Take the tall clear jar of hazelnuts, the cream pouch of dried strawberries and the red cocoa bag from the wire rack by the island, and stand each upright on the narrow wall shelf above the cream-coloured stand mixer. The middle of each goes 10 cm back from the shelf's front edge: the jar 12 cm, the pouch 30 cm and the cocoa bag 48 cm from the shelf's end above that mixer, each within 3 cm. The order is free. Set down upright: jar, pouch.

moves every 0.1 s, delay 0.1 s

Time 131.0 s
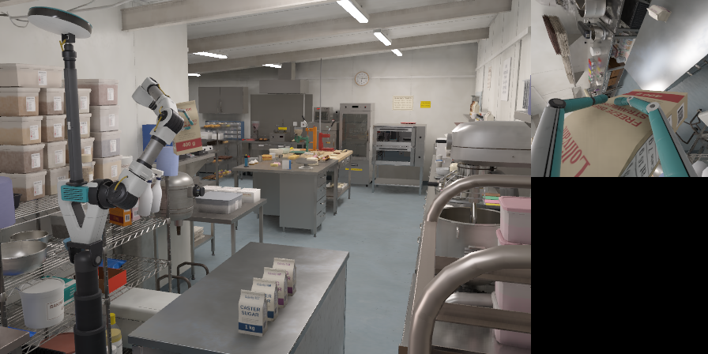C509 R395538915572556541431561538051t500476696i502485697m455532700e389525815

Rt500511497i467497484m536473492 B507499500
Rt500502500i478505492m522479496 B507499500
Rt500493502i488511498m510485499 B508499500
Rt500489503i493514501m505489500 B509500500
Rt500491502 B509500500
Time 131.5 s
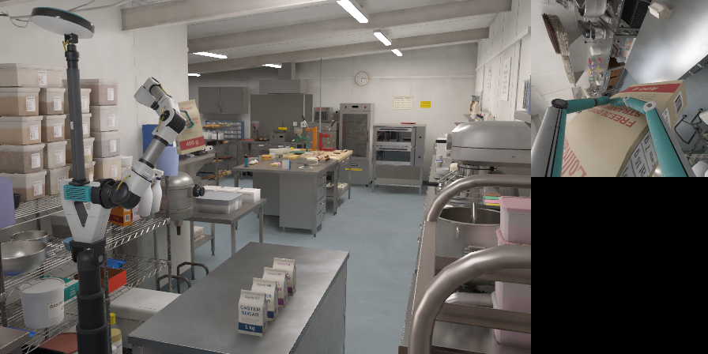C509 R398538919572556541430561539056t500467698i504489699m454534700e391525819

Rt500506498i480504493m520481497 B509499500
Rt500519495i467493484m534473494 B510499500
Rt500520495i463491481m538472492 B511499500
Rt500511497i467497484m536473492 B511499501
Rt500502500i478504492m522479496 B511498501
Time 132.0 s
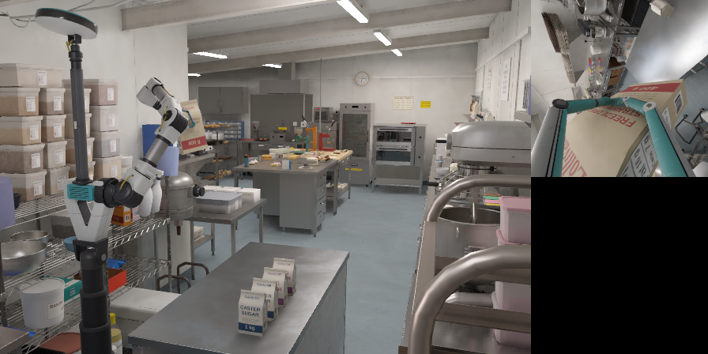C509 R399538923572556541431561538050t500476696i501484697m457533700e393525823

Rt500493502i488511498m510485499 B511499500
Rt500488503i493514501m505489500 B511499500
B511499500
Rt500506498i480504493m519481497 B511499500
Rt500519495i467493484m534473494 B511499500
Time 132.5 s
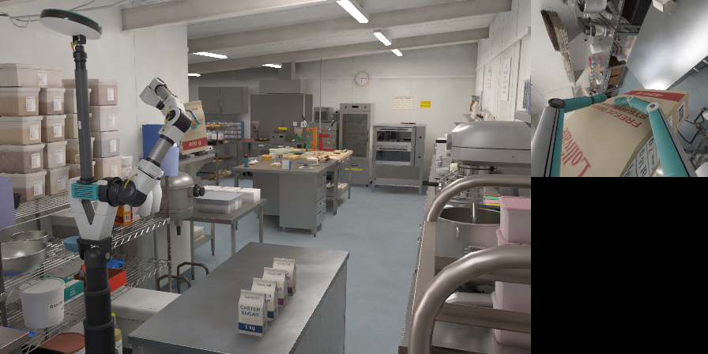C509 R402538929572556541430561538054t500468698i506492700m452533700e396525829

Rt500520495i463491481m538472492 B510499500
Rt500511497i467497484 B509499500
Rt500502500i478505492m522478496 B509499500
Rt500493502i488511498m510485499 B509499500
Rt500488503i493514501m505489500 B508499500
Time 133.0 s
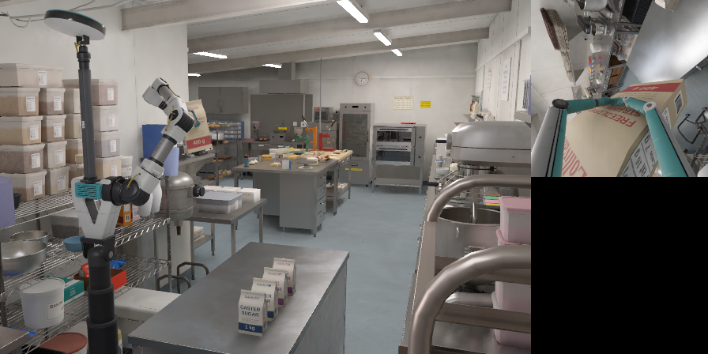C509 R405538933572556541430561538053t500472697i502485697m456534700e398525833

Rt500491502 B507500500
Rt500506498i480504493m520481497 B506500500
Rt500519495i467493484m534473494 B505500500
Rt500520495i463491481m538472492 B504499501
Rt500511497i467497484 B504499500
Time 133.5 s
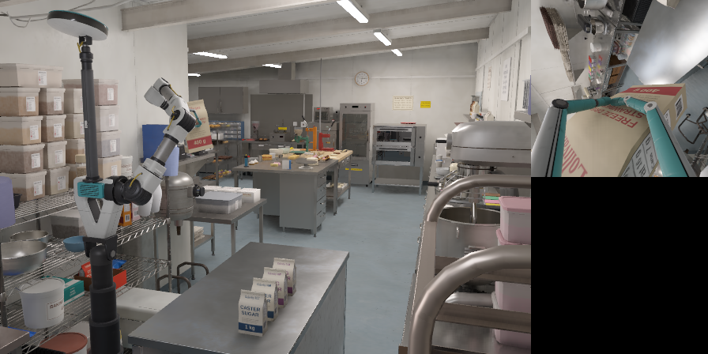C509 R405538936572556541430561538050t500476696i501484696m457533700e399525836

Rt500502500i478505492m522478496
Rt500493502i488511499m510485499 B501500500
Rt500488502i493514501m504489499
Rt500491502 B501500500
Rt500506499i480504493m520480498 B502500500
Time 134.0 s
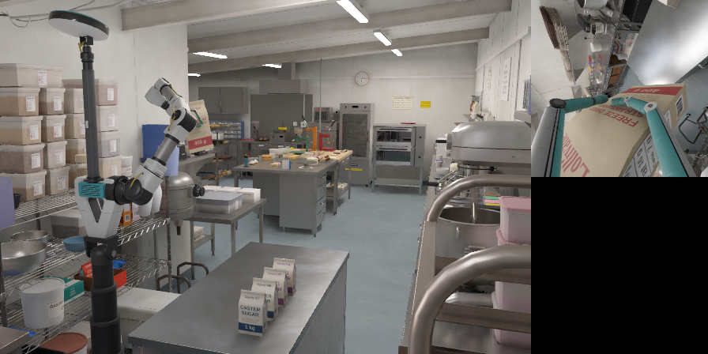C509 R406538936572556541430561538056t500465698i505491700m452534699e400525837

Rt500519495i467493484m534473494 B503500500
Rt500520494i463491480m539472492 B504500500
Rt500511497i467497484 B505499500
Rt500502500i478505492m522478496 B506499500
Rt500493502i488511498m510485499 B507499500
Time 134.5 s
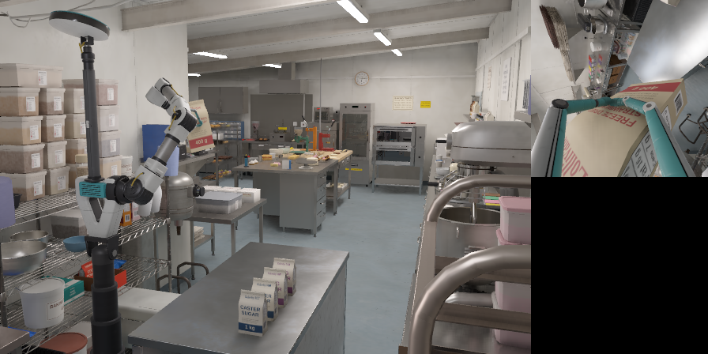C509 R407538939572556541430561538051t500475696i501484697m457534699e401525839

Rt500489503i494514501m505489500 B507500500
Rt500491502 B508499500
Rt500505499i480504494m519480498 B509499500
Rt500519495i467493484m534473494 B510499500
Rt500520494i463491481m538472492 B510500501
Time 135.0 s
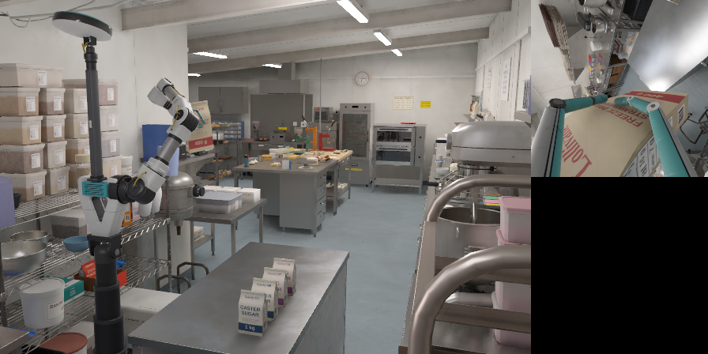C509 R409538943572556541430561538051t500476696i502486697m454532700e403525843

Rt500511497i467497484 B510499501
Rt500502500i478505492m522478496 B511499500
Rt500493502i488511498m510485499 B511499500
Rt500488503i493514501m504489500 B511499500
Rt500491502 B511499500
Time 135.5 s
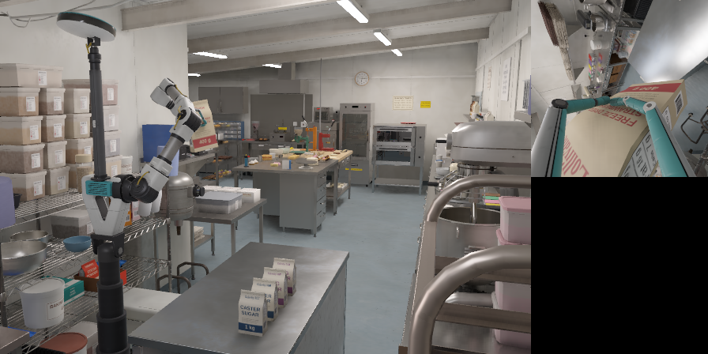C509 R411538948572556541430561538055t500469698i503487698m455534700e405525848

Rt500506498i480504493m520480497 B511499500
Rt500519495i467493484m535473494 B510499500
Rt500520495i463491481m539472492 B510499500
Rt500511497i467497484 B510499500
Rt500502500i478505492m522478496 B509499500
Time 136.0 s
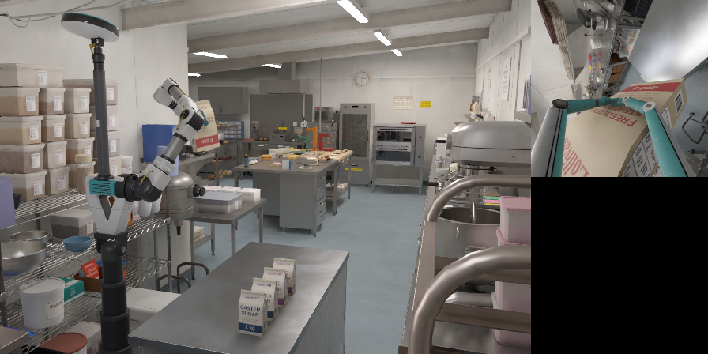C509 R414538953572556541430561538050t500476696i501484697m458534700e408525853

Rt500493502i488511498m510485499 B508499500
Rt500488503i493514501m504488500 B508499500
Rt500491502 B507499500
Rt500506498i480504493m519480497 B506500500
Rt500519495i467493484m535474493 B504500500
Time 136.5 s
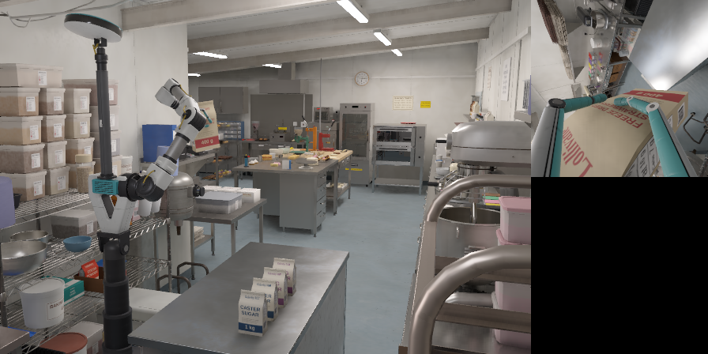C509 R416538957572556541430561538052t500472697i504489699m453532700e409525857

Rt500520495i463491481m539473492 B504500500
Rt500511497i467497484
Rt500502500i478505492m522478497 B502500500
Rt500493502i488511498m510485499
Rt500488503i494514501m504488500
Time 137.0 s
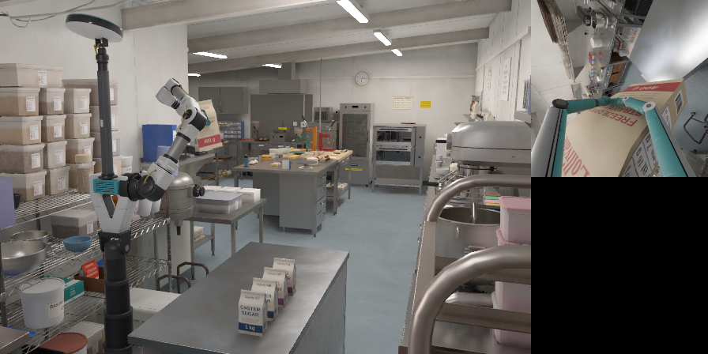C509 R416538958572556541430561538052t500474697i501484697m457534699e410525858

Rt500492501i492513500m506487499 B501500500
Rt500507498i479504493m521480497 B503499500
Rt500520494i466493483m536473493 B504499500
Rt500519495i463491481m539473492 B505499501
Rt500510498i469498485m535474493 B506500501
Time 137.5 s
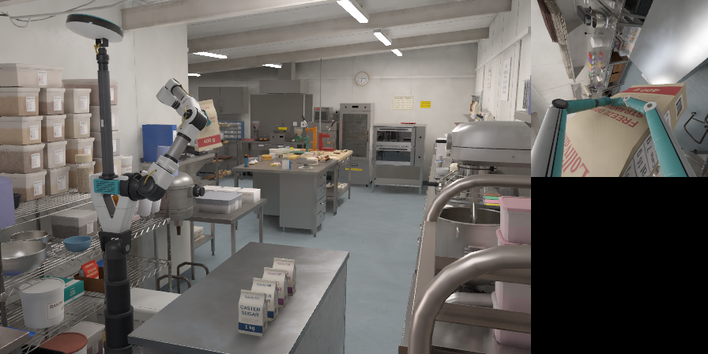C509 R417538959572556541430561538050t500477695i501484696m458534699e411525859

Rt500501501i479505493m521478497 B507500500
Rt500491502i489511499m509485499 B508500500
Rt500489502i493514501m504488500 B508499500
Ri492513500m506487500 B509499500
Rt500507498i479503492m521480497 B510499500
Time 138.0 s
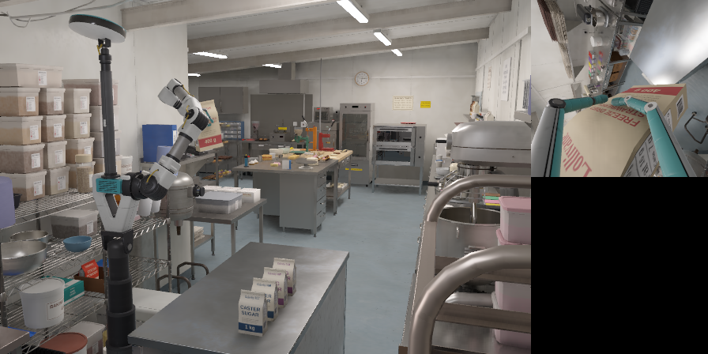C509 R418538963572556541430561538056t500465698i505491700m452534700e412525863

Rt500520495i466493483m536473493 B510499500
Rt500520495i464491481m539472492 B510499500
Rt500510498i469499486m534474493 B511499500
Rt500501500i480506493m521479497 B511499500
Rt500492502i490512499m509485499 B511499500
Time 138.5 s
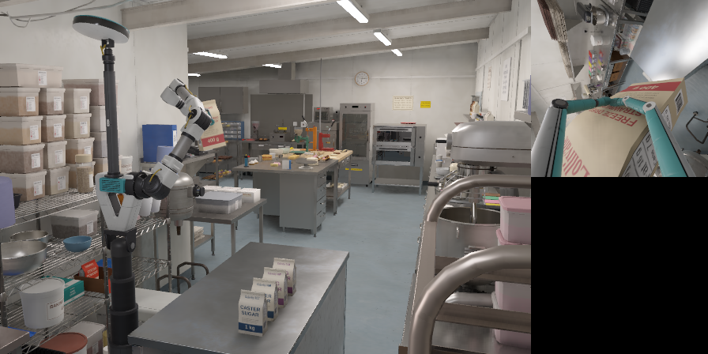C509 R420538968572556541430561538051t500475696i501484696m458534699e415525868

Rt500489503i494514502m504488500 B511499500
Rt500492502i492513501m506487500 B511499500
Rt500507498i478503492m521480497 B510499500
Rt500520495i465493482m536473493 B510499500
Rt500519495i463491480m538473492 B510499501
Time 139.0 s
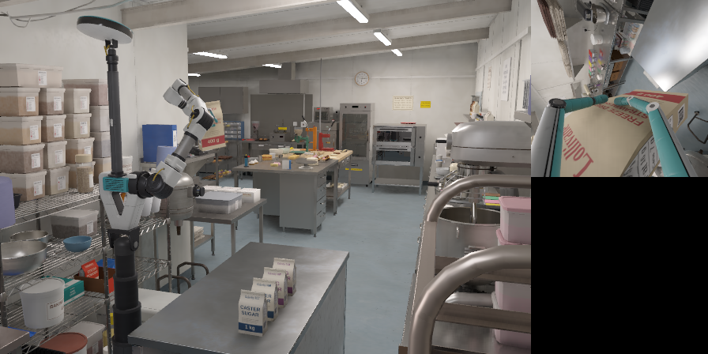C509 R423538973572556541430561538051t500476696i501485697m455532700e417525873

Rt500510497i469499485m535474493 B509499501
Rt500501500i479506493m521479497 B508499500
Rt500492502i490512499m509485499 B507499500
Rt500488503i494514501m504488500 B507499500
Rt500492502i492513501m506487500 B506499500
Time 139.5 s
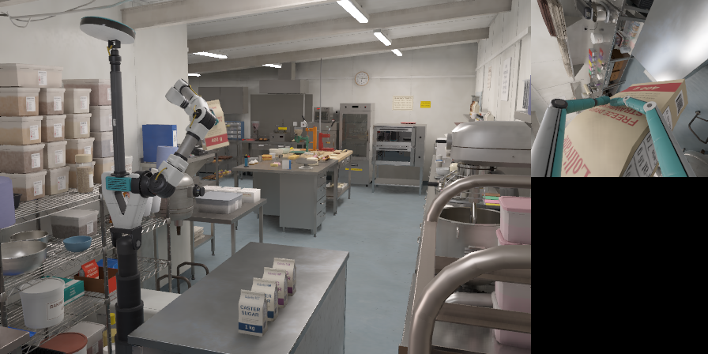C509 R425538977572556541430561538055t500468698i503488698m455534700e419525877

Rt500507498i478503492m521479497 B505500500
Rt500520495i466492483m536473493 B504500500
Rt500519495i463491481m538473492
Rt500510497i469499485m535474493 B501500500
Rt500501500i479506493m520479497
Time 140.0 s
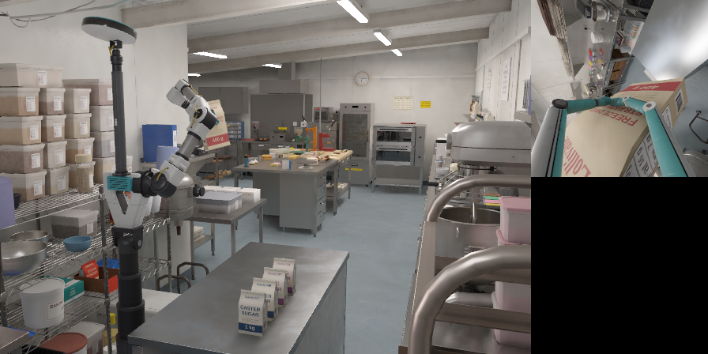C509 R425538979572556541430561538050t500476696i501484696m458534699e420525879

Rt500492502i489512499m508485499 B501500500
Rt500489502i494514501m504488499 B502500500
Rt500492501i492513500m506487499 B503499500
Rt500507499i479503493m521480498 B504499500
Rt500520496i466493484m535473494 B505499500
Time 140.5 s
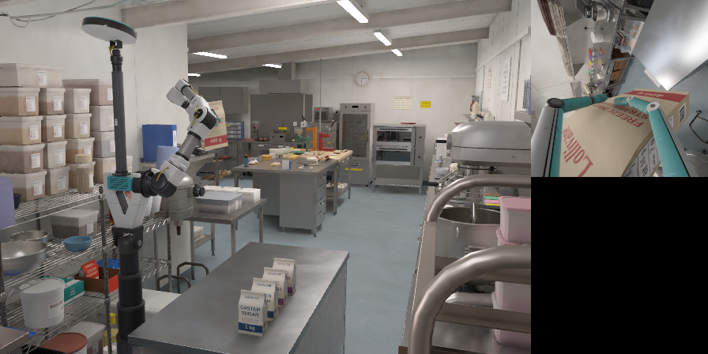C509 R426538980572556541430561538052t500472697i504488699m454532699e420525880

Rt500519495i463492481m538473493 B506500500
Rt500510497i469499485m535474493 B507500500
R497498499t500501500i479506493m521479497 B508499500
Rt500492502i490512499m509485499 B508499500
Rt500489502i494514501m504488499 B509499500
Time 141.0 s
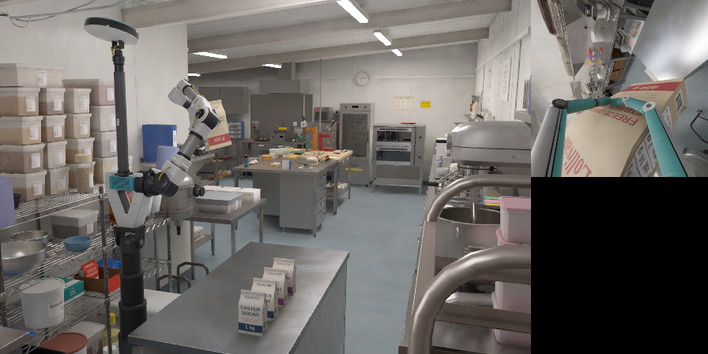C509 R427538983572556541430561538052t500473697i501484697m457534700e422525883

Rt500492501i492513500m506487499 B510499500
Rt500507498i479503492m520479497 B511499500
Rt500520495i466493483m535473493 B510499500
Rt500519495i463492481m538473492 B510499501
Rt500510497i469499485m535474493 B511499501
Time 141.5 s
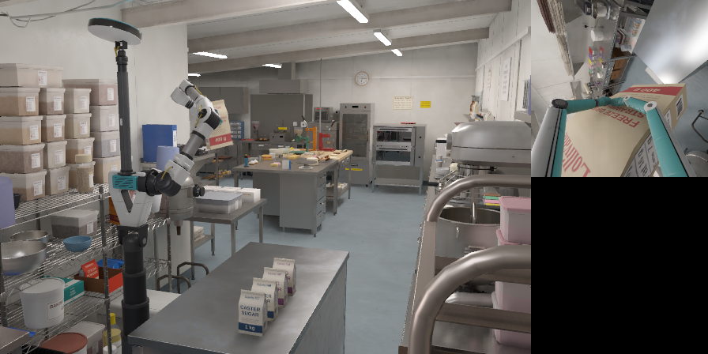C509 R430539988572556541430561538050t500476695i501484696m458534699e424526888

Rt500501500i479506493m520479497 B512499500
Rt500492502i490512499m509485499 B511499500
Rt500488503i494514501m504488500 B510499500
Rt500492502i492513501m506487500 B510499500
Rt500507499i479503493m521480498 B510499500
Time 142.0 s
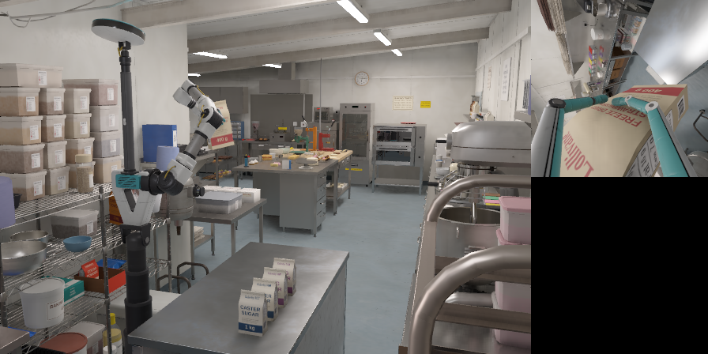C509 R432538993572556541430561538056t500465698i505492699m453534700e427526893

Rt500520495i466493483m535473493 B510499500
Rt500519495i463491481m538473492 B509499500
Rt500510497i469499485m535474493 B508499500
Rt500501500i479506493m520479497 B507500500
Rt500492502i490512499m508485499 B506500500
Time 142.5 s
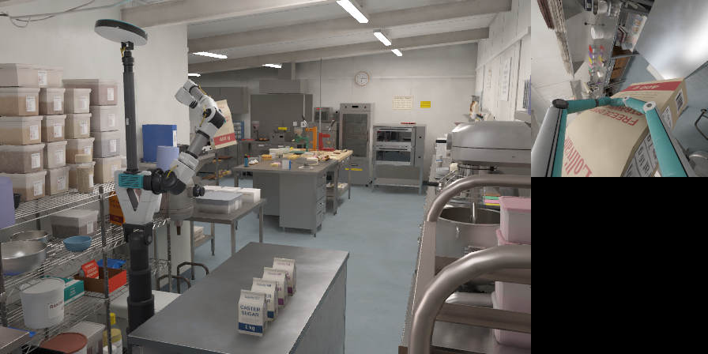C509 R434539997572556541430561538051t500476696i501484696m458534699e429526897

Rt500488502i494514501m504488500 B505500500
Rt500492502i492513501m506487500 B505499500
Rt500507499i479503493m521480498
Rt500520495i466493483m536473493 B502499500
Rt500520494i463491481m538472492
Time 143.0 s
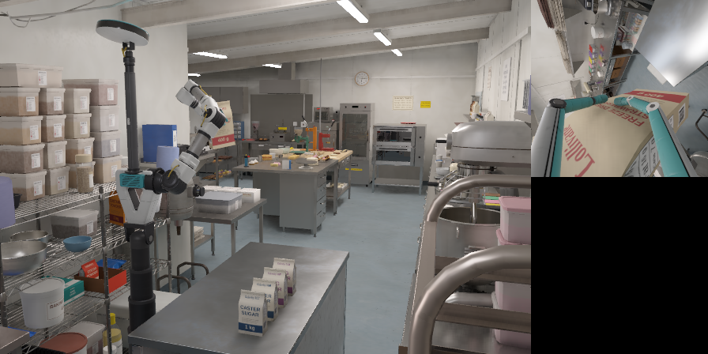C509 R435538999572556541430561538050t500476696i501484696m458534699e430526899

Rt500511496i468498484 B501500500
Rt500502500i478505493m521478497 B501500500
Rt500492502i489511499m510485499 B502500500
Rt500488503i494514502m504488500 B503500500
Rt500491502i493514501 B504500500
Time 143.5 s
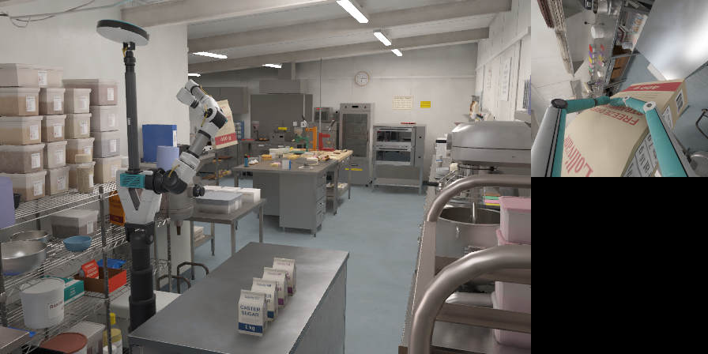C509 R436538999572556541430561538056t500466698i504489699m454535700e430526900

Rt500506498i480505493m519480497 B505500500
Rt500519495i467494483m534473493 B506499501
Rt500520495i463491481m538472492 B507499501
Ri467497484 B507499500
Rt500502500i479505493m522478497 B508500500
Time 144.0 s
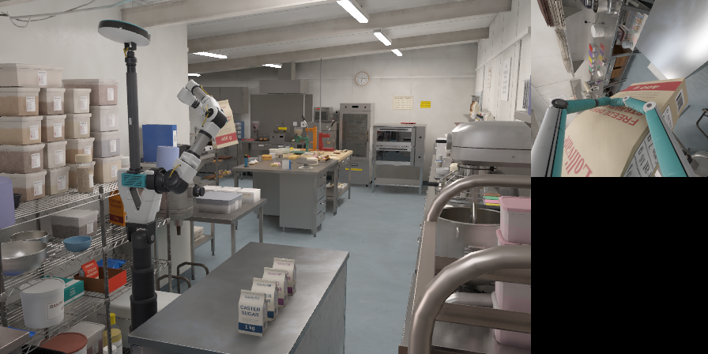C509 R437539999571556541430561538050t500476696i500484696m458534699e432526903

Rt500493502i489511499m510485499 B509499500
Rt500489503i494514501m504488500 B510499500
Rt500491502 B510499500
Rt500506499i480505494m519480498 B510499500
Rt500519495i468494485m534473494 B510499500
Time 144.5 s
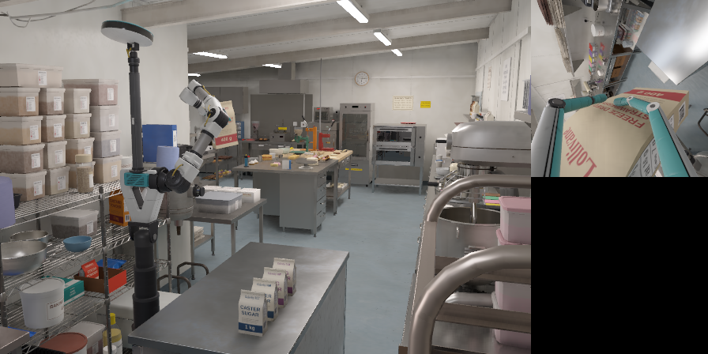C509 R439539999571556541430561538054t500468698i505491699m452533700e434526908

Rt500520494i464491481m539472492 B511499500
Rt500511497i468497484m536473492 B511499500
Rt500502500i478505492m521478496 B511499500
Rt500493502i489511498m510484499 B511499500
Rt500488503i494514501m504488500 B511499500
